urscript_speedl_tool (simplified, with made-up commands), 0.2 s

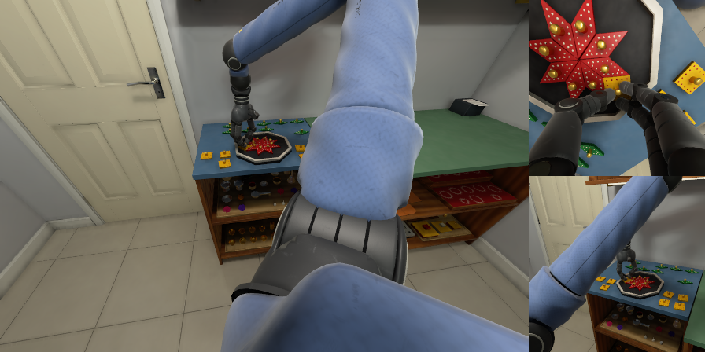R -92 446 796, -1 100 0, -69 0 -73, 3, tips 0 -14 177, 15 13 178, -15 9 177. Base. Head -64 39. Camera 1271, 0 63 77, 100 0 0

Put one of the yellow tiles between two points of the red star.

speedl(in_tool([-0.001, 0.001, -0.002, 0.00, 0.00, 0.00]), a=5)
rq_move(255)
set_thumb([0.000, -0.005, 0.002])
set_index([0.000, 0.014, 0.006])
set_middle([0.000, 0.000, 0.000])
set_base([0.000, 0.000, 0.00])
set_head([0.00, 0.00])
